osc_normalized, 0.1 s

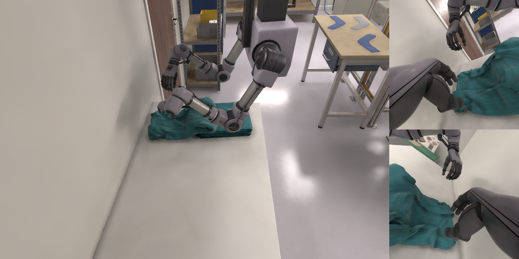R 516 -136 1003, 9 22 -97, 37 90 24, 42, tips 15 19 125, 23 76 125, 5 75 125, -13 76 122, -34 76 110. L 518 129 1003, 9 -23 -97, -36 90 -25, 41, tips 15 -19 124, 23 -75 125, 5 -75 125, -13 -76 121, -34 -76 109. Base. Camera 365 1216 1868, 2 -74 -67, -100 3 -6

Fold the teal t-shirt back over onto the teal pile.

[0.000, 0.000, 0.000, 0.000, 0.000, 0.000, 0.12, 0.000, 0.000, 0.000, 0.000, 0.000, 0.000, 0.000, 0.000, 0.000, 0.000, 0.000, 0.000, 0.000, 0.000, 0.000, 0.000, 0.000, 0.000, 0.000, 0.000, 0.000, 0.14, 0.000, 0.000, 0.000, 0.000, 0.000, 0.000, 0.000, 0.000, 0.000, 0.000, 0.000, 0.000, 0.000, 0.000, 0.000, -0.157, 0.000, -0.002]
